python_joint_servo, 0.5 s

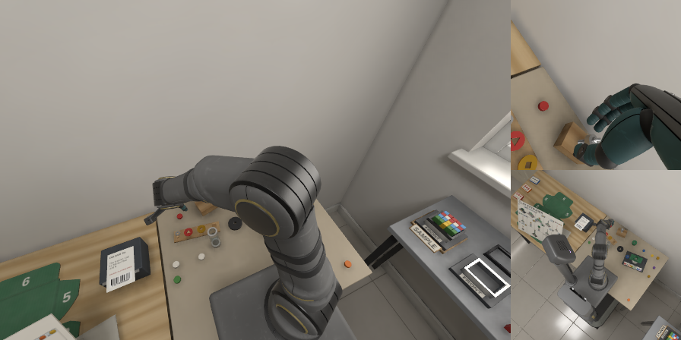R joints -26 13 8 119 -54 29 69, 448 189 175, -1 -15 -99, 99 11 -3, 26, tips 13 20 104, 17 58 105, 4 59 105. Torso joints 579. Base. Camera 12 128 750, 62 -27 -74, -40 -92 0
arm.servo_j([-0.460, 0.223, 0.138, 2.080, -0.945, 0.511, 1.197])
arm.gripper.move(0.026)
arm.move_thumb(0.013, 0.020, 0.104)
arm.move_index(0.017, 0.058, 0.105)
arm.move_middle(0.004, 0.059, 0.105)
torso.move(0.579)
base.move(0.000, 0.000, 0.000)

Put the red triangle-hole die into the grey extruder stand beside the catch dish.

arm.servo_j([-0.613, 0.166, 0.013, 2.149, -1.003, 0.415, 1.461])
